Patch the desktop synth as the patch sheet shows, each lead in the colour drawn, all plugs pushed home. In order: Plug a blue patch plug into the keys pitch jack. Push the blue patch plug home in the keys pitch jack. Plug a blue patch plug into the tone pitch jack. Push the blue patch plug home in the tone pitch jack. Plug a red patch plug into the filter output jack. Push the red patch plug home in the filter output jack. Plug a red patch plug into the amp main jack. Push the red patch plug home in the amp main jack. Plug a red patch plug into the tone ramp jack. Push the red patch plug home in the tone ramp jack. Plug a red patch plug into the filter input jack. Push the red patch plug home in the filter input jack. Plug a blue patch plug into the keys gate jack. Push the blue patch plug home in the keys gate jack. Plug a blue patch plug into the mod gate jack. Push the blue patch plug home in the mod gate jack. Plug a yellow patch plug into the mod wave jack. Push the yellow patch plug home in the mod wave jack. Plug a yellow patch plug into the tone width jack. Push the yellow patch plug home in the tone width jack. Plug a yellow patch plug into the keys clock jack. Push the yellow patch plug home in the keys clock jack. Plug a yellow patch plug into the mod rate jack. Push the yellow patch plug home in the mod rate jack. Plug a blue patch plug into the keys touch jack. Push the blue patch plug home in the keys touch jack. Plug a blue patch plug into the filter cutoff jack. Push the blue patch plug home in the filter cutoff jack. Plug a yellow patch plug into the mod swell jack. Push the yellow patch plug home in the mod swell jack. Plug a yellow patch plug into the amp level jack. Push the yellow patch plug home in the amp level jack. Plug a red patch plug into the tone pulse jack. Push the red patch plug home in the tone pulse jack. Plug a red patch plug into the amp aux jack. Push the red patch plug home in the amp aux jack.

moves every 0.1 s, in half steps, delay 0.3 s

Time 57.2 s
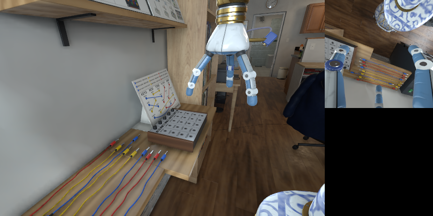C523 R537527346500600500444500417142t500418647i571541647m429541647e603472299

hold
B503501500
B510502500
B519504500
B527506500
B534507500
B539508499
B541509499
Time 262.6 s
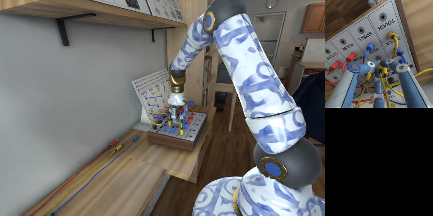C523 R515589425500600501401500489006t500491645i510506646m489506646e537486356

R500540500
R497536500
R498536501
hold
hold
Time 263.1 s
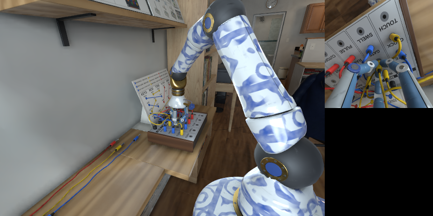C523 R516594424500600501401500489006t500490645i510505646m489506646e536487358

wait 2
R498508501
R498500501500500500500i464480467m537480467
R498500501t500521486i472485477m529484477
R498500501t500504496i491496493m510495493
Rt500492501i506504500m495504500
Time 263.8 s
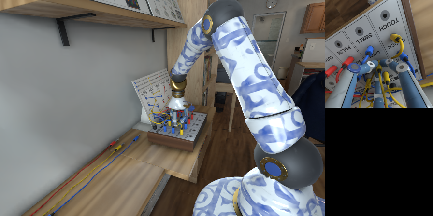C523 R516594425499600501401499489006t500490646i510505646m489505646e537487358

Rt500490501i508506501m493505501
Rt500491501i508507501m492506501
Rt500493501i507505501m493505501
Ri505504501
R502500499501500502500t500496501m496503501
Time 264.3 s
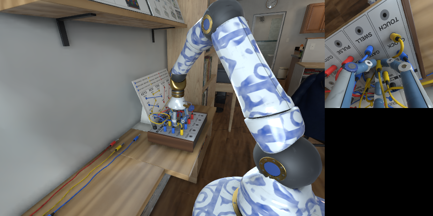C523 R516594425499600501401499489020t500481646i516508646m485508646e537487358

R503494500501500504500t500499500i501501500m499501500
R504488502497500510500t500506498i494496498m506496498
R507482502496500521500t500512496i487492494m513492494
R510476503494500535500t500515493i481489490m519489490
R513474500492498545500t500496502i504502502m496502502
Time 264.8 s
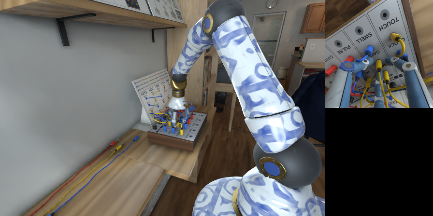C523 R516593425497600501401497489031t500477647i520512647m480512646e538486358

R514474502491498553500t500490504i510505505m489506505
R520470502490500556500i512507506m488507506
R525464503491500553500i505503502m495503502
R534452501493498543500t500498501i501500500m499500500
R549438497496498531500i499499499m501499499
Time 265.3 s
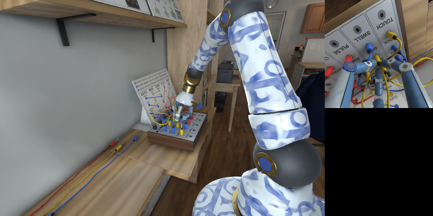C523 R518586425461592494409460490022t500480646i517510646m483510646e554485361

R559424484498500517500t500501500
R563416471498500507500m501500500
R559406462495498504500
R550402461491496502500
R528406461487494503500
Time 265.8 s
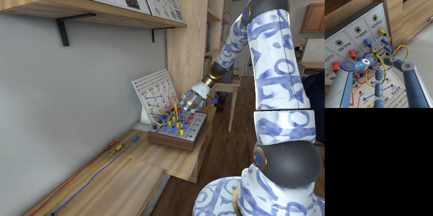C523 R531567422437577491424436492027t500478647i519511647m481511646e564481355

R499420460481492502500
R463446456477490503500
R431472450475490504500
R404492446478492502500
R392502443486492498500
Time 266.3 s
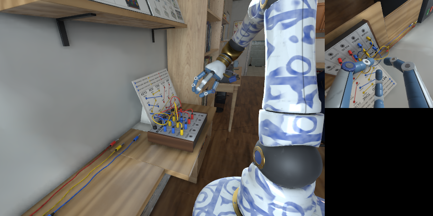C523 R536546412436574481425434496026t500479647i519511647m482511646e564477346

R386508445500488490500
R389512452516484482500
R393524464533480477500
R399536478542474472500
R405550493547470469500
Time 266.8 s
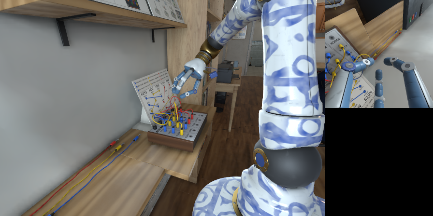C523 R509545397442575468422437495026t500479647i519511647m482511646e558475339

R410560505549470469500
R413560509549470469500
R416558510547470466500
R419558510546470464500
R421558509546472464500
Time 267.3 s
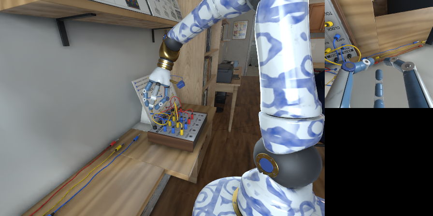C523 R483559394471595490416470454026t500479647i519511647m482511646e548476339

R423558509546474461500
R426558510545474460500
R441560516544474458500
R459562522542476457500
R479566529538478458500
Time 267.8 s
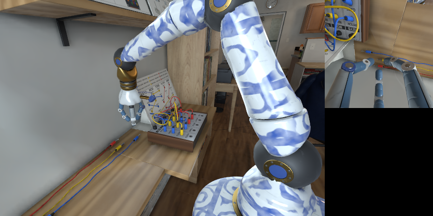C523 R461576398506595530434526429026t500479647i519511647m482511646e524485344

R499568534533482461500
R511564537527488469500
R516556533518492481500
R514540525510496490500
R511522517
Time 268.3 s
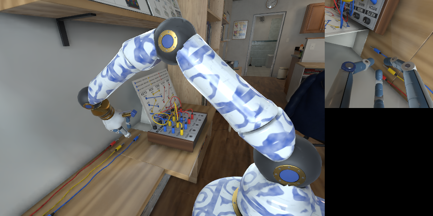C523 R457593406529575560464566434026t500479647i519511647m482511646e503502342

R505510509
hold
hold
hold
hold
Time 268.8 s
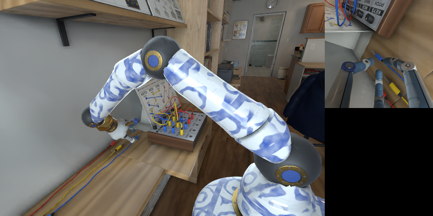C523 R459599410531571564469571437026t500479647i519511647m482511646e500506343

R504506512500498500500
R507514525500496500500
R509520534500494500500
R510520535500494500500
R509520528500496500500
R506522521
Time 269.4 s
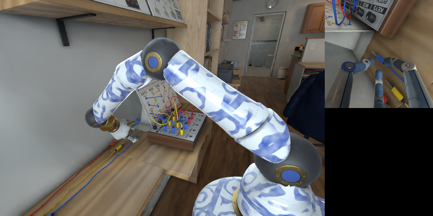C523 R460601414530571564470571436026t500479647i519511647m482511646e499507346

R503522510500498500500
R502522503
R502518499
R499514498
R500510500
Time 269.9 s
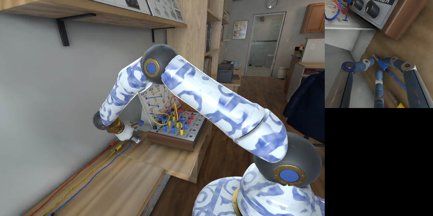C523 R461607419528571565472571435026t500479647i519511647m482511646e498510348

R501508502i499504501m499504501
Rt500505500i495502501m504501501
Ri491499501m508499501
Rt500506500i494501501m506500501
Rt500505500i495501501m504501501
Rt500501499i498503500m502503500
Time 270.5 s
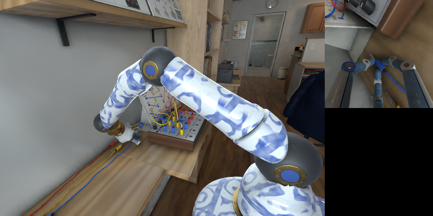C523 R461609419528571565472571435020t500482647i517506646m484506646e498511348

Rt500502498i495501498m505501498
hold
R501500502
R501498502
hold
R500490500
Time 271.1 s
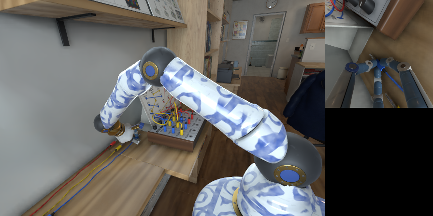C523 R461609419528571565472571435011t500487645i513504646m487504646e498511348

R500478500
R502466499
R502456499
R500460500
hold
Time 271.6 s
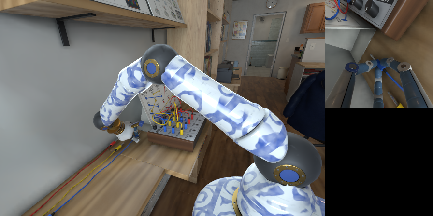C523 R461605419528571565472571435011t500487645i513505646m487505646e499509348

R500496500
R500500500
hold
R502496499
R506490498
R511476494495502504500
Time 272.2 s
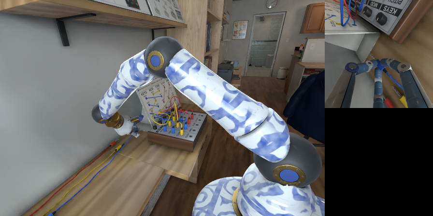C523 R461599419528571565472571435011t500487645i513505646m487505646e501506347

R518460491489504509500
R525446486481510515500
R525430480469516522500
R519422472461518525500
R508416465457520529500
